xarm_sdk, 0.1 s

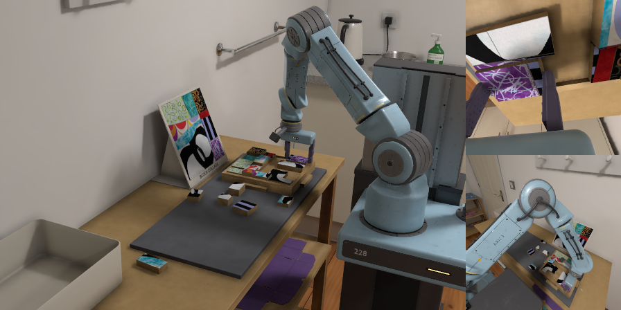R -241 -387 61, 1 0 -100, 0 -100 0, 66. Camera 1424 166 757, -85 -38 -37, -42 91 3
arm.set_servo_cartesian([-240.7, -386.8, 60.8, 179.8, -0.4, -0.2])
arm.set_gripper_position(782)

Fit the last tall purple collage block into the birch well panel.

arm.set_servo_cartesian([-240.7, -386.8, 59.7, 179.8, -0.4, 0.3])
arm.set_gripper_position(850)
